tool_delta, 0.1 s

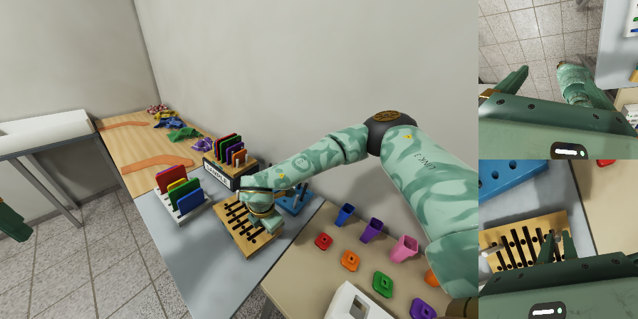R 91 468 295, 24 96 17, 56 0 -83, 18. L -411 247 121, 0 100 -1, 93 0 38, 110. Base. Head -22 35. Camera 530, 0 58 82, 100 0 0

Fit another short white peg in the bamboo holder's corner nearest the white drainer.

R502500493 L500500500 B500500500 E499500
